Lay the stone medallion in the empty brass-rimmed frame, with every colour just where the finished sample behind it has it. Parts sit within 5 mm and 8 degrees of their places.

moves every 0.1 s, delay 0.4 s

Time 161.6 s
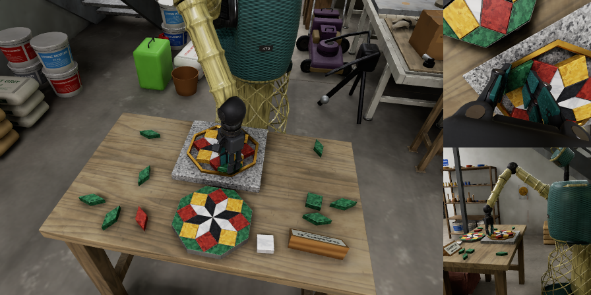C544 R503695433501600500444500583034e460544496

hold
hold
R500493500
R500488500500500500473
R501490500
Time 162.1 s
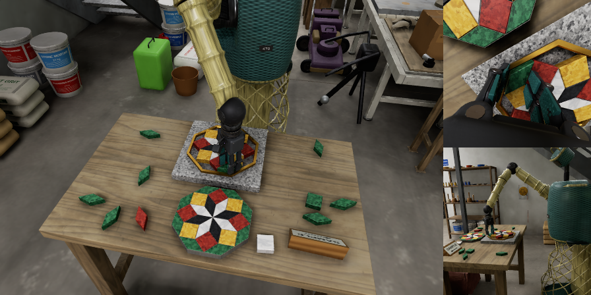C544 R503695433501600500444500583040e460544496

R501497500
hold
hold
hold
R500500500
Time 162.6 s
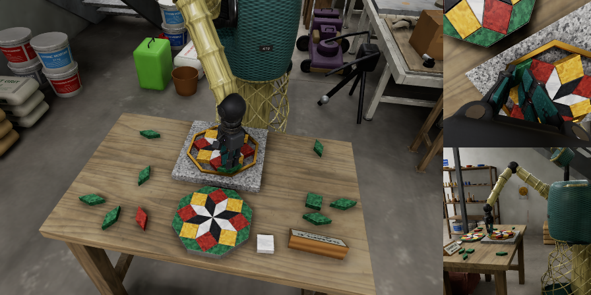C544 R503691433501600500444500583013e459542497

R500504500
R500508500
R500508500
R501505500
R501503500
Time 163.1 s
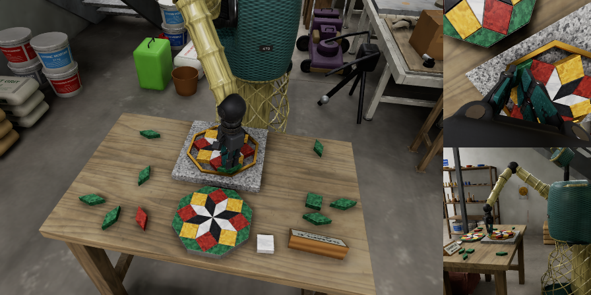C544 R503692433501600500444500583013e459543497

R500502500
hold
R500500500
R500494500
R500487500500500500527
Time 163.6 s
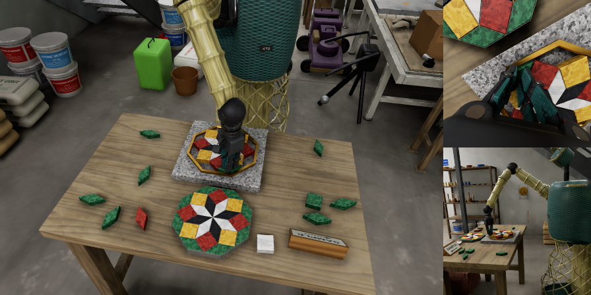C544 R503695433501600500444500583013e460545495

R500487501
R500492501
R501497500
hold
hold
hold
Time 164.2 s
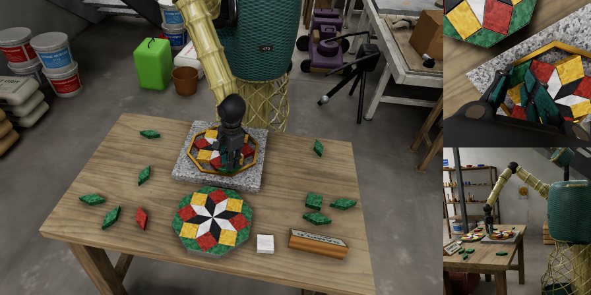C544 R503691433501600500444500583037e458542498

hold
R507494503
R515489506500498500500
R529489512500496501500e520489503
R541493516500494501513e529490501
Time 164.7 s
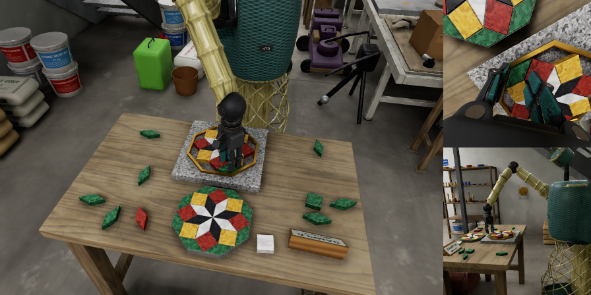C544 R503690433501600500444500583040e458542498

R548497518500492500500e531493500
R550499520500491500500e531496499
R551499521500490499500e531497499
R551500521501489499500
R551502520501489500500
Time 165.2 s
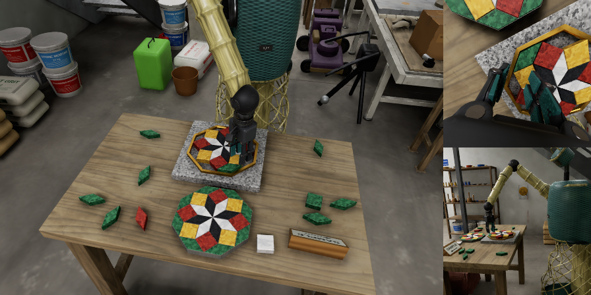C544 R515686438500600500439500579041e466538499

R551503520500489500500
R551504520500489499500
R551504520500489499500e534504498
R550505520500489499500
R551507520500489499500
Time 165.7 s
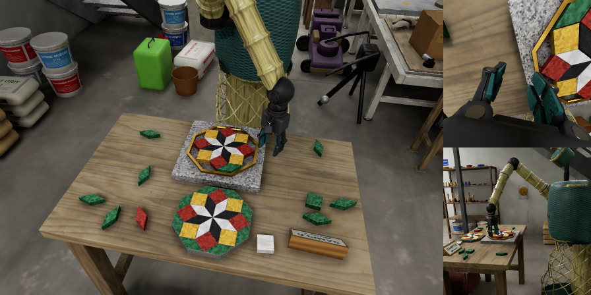C544 R543687449500600501425499566053e484537499

R549509520500490500500
R547510519500492500500
R541510516500493499500
R534510513500495499500e516516492
R523509509500497499500e508515491
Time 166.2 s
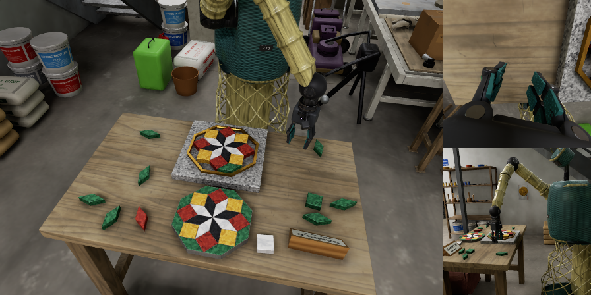C544 R571690461500600500413500549053e504539498

R513508505
R507504503
R503500502500499500500
R500499500
hold
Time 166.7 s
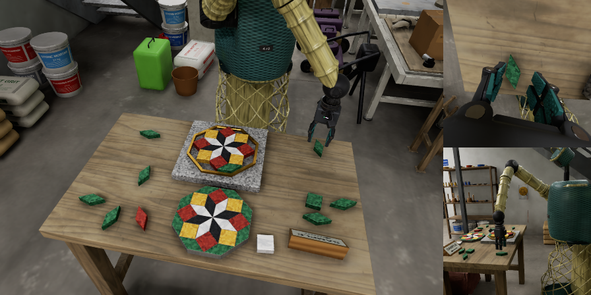C544 R591695469500600500408500538053e517547495

hold
hold
R500504499
R499509498
R499513499
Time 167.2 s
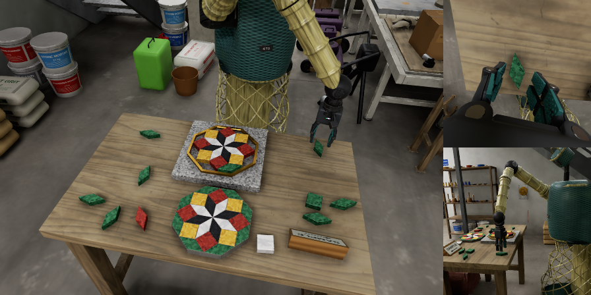C544 R593696470500600500407500537053e519548495

R500514500500499500500
R500512500
R500509499
R500505500
R500502500
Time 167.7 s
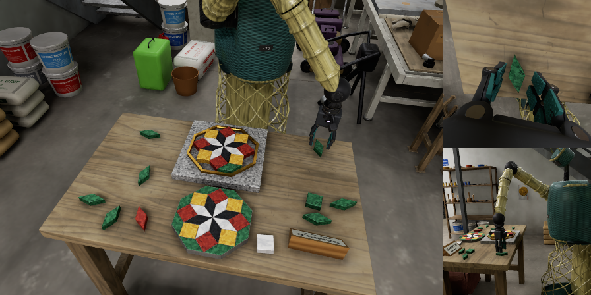C544 R593700469500600501407500537053e520550493

hold
R500500500500500500471
hold
hold
hold
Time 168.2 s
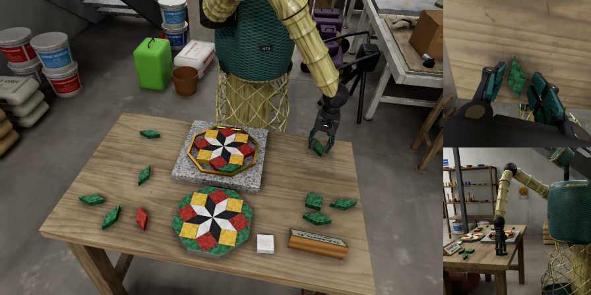C544 R593704469500600501407500536053e521553492

hold
hold
R497491499500501500500
R492482498
R481475494500503500500
R470474491500506500500
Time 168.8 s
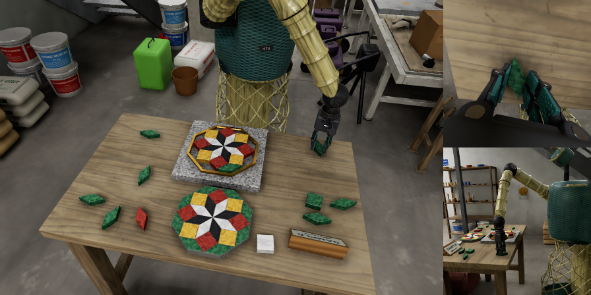C544 R593704469500600501407500536034e521553492

R461477487500508500500
R456483486501510500500e466483506
R454487484501512500500e467486506
R452490484500513501500e467488506
R451492484500514501500e468490505
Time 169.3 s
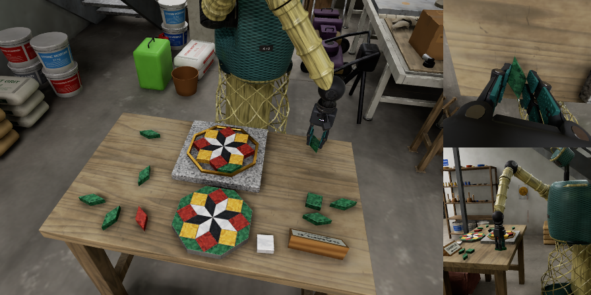C544 R585695466500600500409500541034e512546494

R451494484500514501500
R452497484500514501500
R452498484500513500500
R453499484500512500500
R455501486500511501500
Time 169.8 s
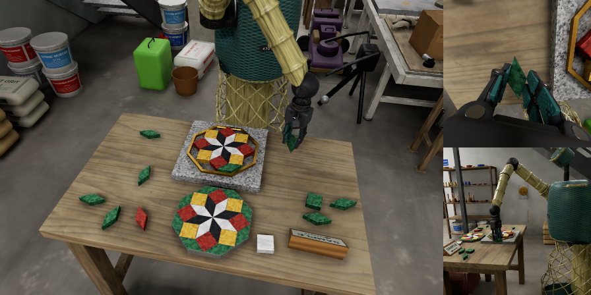C544 R559688457501600501421500561034e492538497

R461502488500509501500
R469502490499506501500
R478502492499504501500e492500502
R485502495500503500500e495500501
R493500498e498500501
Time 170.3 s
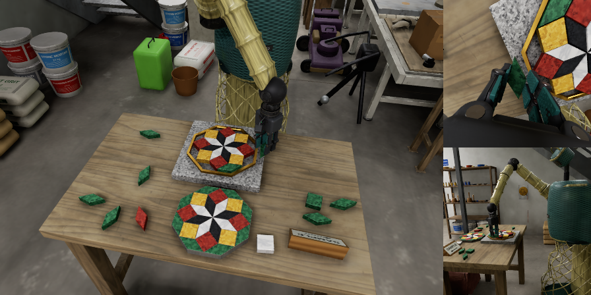C544 R533687448501600501438500578034e475537499

hold
hold
hold
hold
R498503500
